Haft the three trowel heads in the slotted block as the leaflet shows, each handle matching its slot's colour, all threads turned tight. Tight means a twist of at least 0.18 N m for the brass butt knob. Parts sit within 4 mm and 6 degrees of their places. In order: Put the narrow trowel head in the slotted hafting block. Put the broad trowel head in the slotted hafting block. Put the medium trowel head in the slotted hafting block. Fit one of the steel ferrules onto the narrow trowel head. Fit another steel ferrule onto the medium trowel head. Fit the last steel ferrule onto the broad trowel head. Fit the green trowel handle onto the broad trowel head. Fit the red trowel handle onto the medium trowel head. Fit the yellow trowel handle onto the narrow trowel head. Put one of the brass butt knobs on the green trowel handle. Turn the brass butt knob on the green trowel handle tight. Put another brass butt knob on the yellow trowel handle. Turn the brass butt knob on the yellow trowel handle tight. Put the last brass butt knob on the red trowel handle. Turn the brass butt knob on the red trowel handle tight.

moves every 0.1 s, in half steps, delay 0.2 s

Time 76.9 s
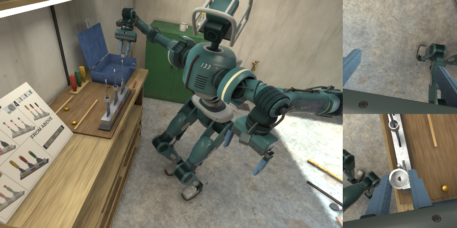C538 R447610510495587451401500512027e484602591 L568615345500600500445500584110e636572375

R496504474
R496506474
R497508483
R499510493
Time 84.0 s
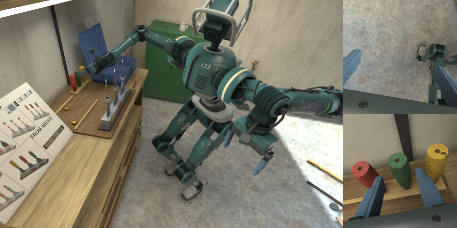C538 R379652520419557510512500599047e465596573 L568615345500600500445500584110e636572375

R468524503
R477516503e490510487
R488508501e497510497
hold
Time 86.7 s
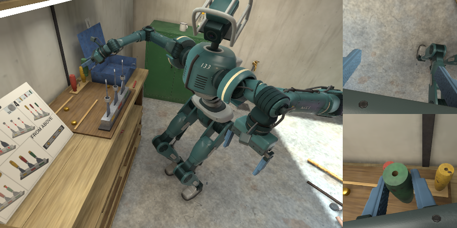C538 R388634515420557482478500598033e476599586 L568615345500600500445500584110e636572375

R570446476500460500500
R569448478501462498500
R570448476501462498500e525522513
R570448476501460498500
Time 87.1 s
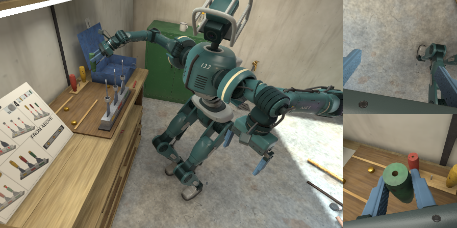C538 R404621509429557458449500586033e487604593 L568615345500600500445500584110e636572375

R572446477500460500500
R571446479501460498500
R571446479501462498500
R572448477501462498500
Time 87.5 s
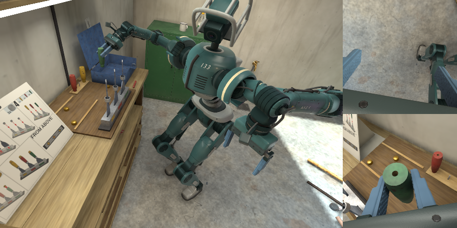C538 R418610505443557440427500569033e490607595 L568615345500600500445500584110e636572375

R571448479500462500500
R571450479500460500500
R563458482499466497500
R552470486499472497500
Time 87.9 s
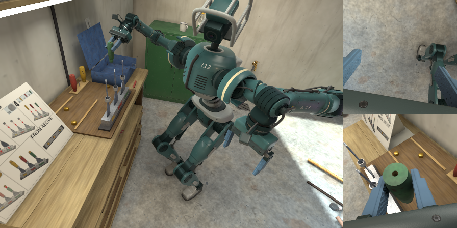C538 R433599501461557428412499547033e490606595 L568615345500600500445500584110e636572375

R535486491501480498500
R520498494500488500500
R508502497
R503502499500498500500
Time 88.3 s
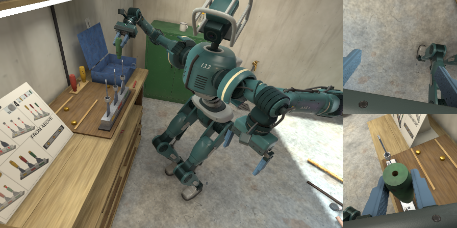C538 R442593498475557422405500531033e489605594 L568615345500600500445500584110e636572375

hold
hold
R506504511
R513506521
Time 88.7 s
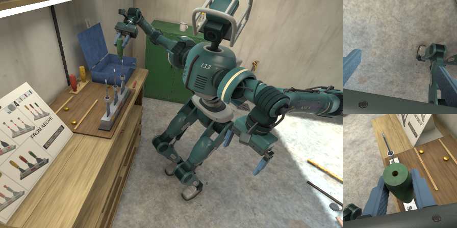C538 R443594498476557421404500529033e489605594 L568615345500600500445500584110e636572375

R511508520e516524507
R506508511e506518501
R502512505
R501514503
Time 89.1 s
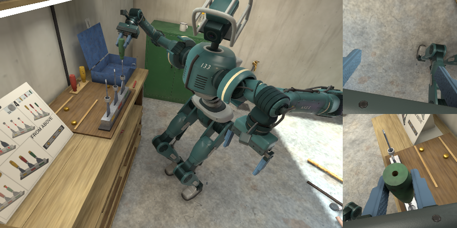C538 R445595501476557421404500529033e491608595 L568615345500600500445500584110e636572375

R500514500
R500512500
hold
hold
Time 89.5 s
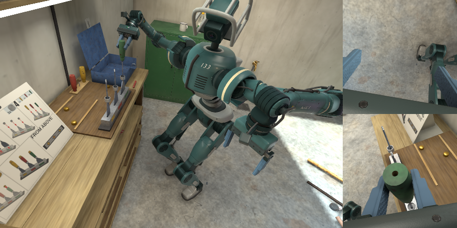C538 R445598501476557421404500529033e493611596 L568615345500600500445500584110e636572375

hold
R500512500499500497500
R497526501497500497500
R497548501
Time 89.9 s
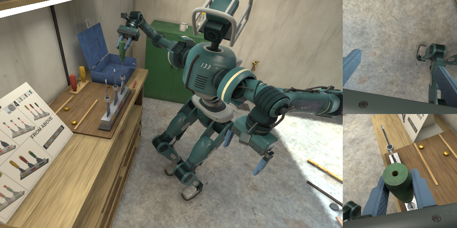C538 R445599502477557421404500529033e493611596 L568615345500600500445500584110e636572375

R499564502
R500574500
R500572500e532524508
R500562500e526522505
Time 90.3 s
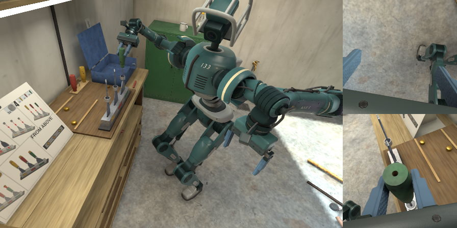C538 R445609502477556421404502529033e498614597 L568615345500600500445500584110e636572375

R500546500
R502534501
R502528501
R500522500
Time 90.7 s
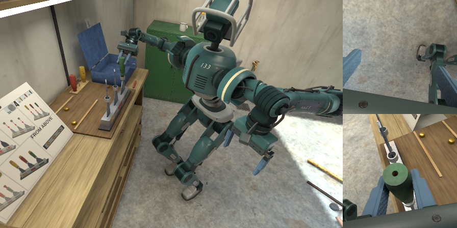C538 R445621502477556421404502529033e503618598 L568615345500600500445500583110e636572375

R500518500
R500510500
hold
hold
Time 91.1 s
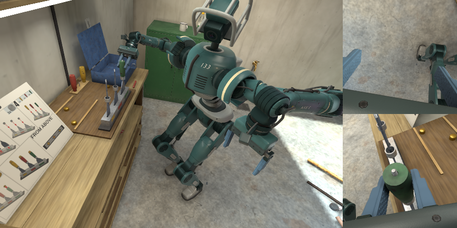C538 R445626502477556421404502529033e506619599 L568615345500600500445500584110e636572375

R500500500500500500512
hold
hold
hold
R500494500
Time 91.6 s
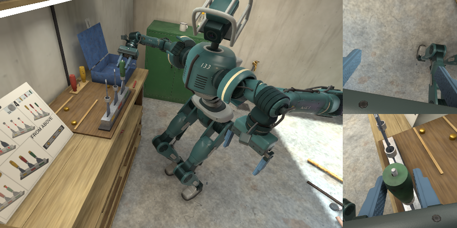C538 R445626502477556421404502529044e506619599 L568615345500600500445500584110e636572375

R500484500
R500468500
R500452500
R494448499500502500500e475492493
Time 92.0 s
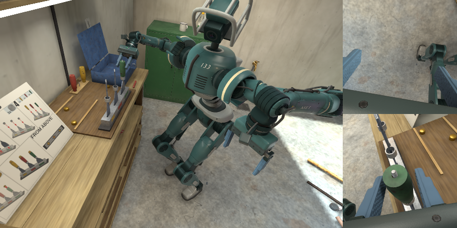C538 R445624502477556421404501529045e505618599 L568615345500600500445500584110e636572375

R483456499500506500500
R462462503500514500503
R438460505500524500500
R421460506500532500500
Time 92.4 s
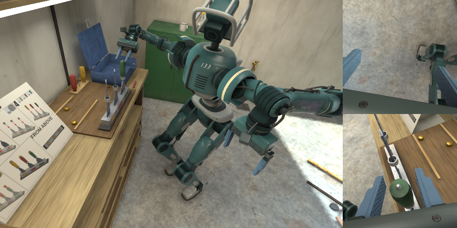C538 R443614502475557422405502532045e499615598 L568615345500600500445500583110e636572375

R410466506499536502500
R408484505499538502500
R409506507500540500500
R411528508500540500500
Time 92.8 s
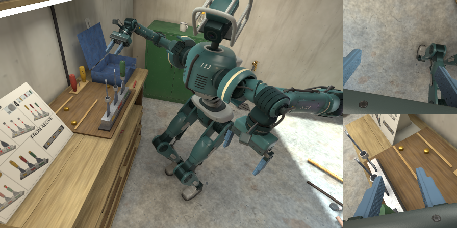C538 R428607503460557428413502549048e493609596 L568615345500600500445500584110e636572375

R411548508501540503500
R413566509501538503500
R420578508500536500500
R428588509500536500500
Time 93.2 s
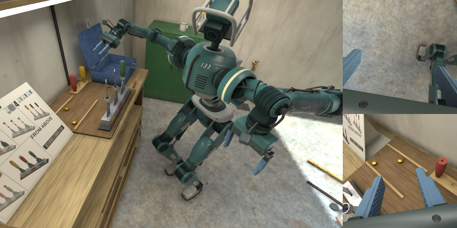C538 R410612504442557442430501572048e486603593 L568615345500600500445500584110e636572375

R434592510502538501500
R439594510502540501500
R441596509499540502500
R445590506499534502500e451486452
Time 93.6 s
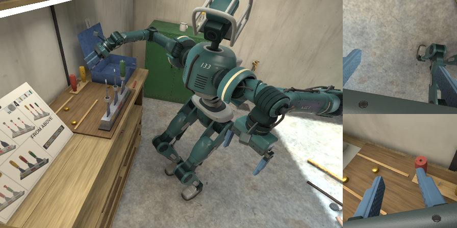C538 R394629506429557459451501587048e479600588 L568615345500600500445500584110e636572375

R448578503500526500500e452488450
R459554499500516500500e462492457
R472540498500510500500
R483518499
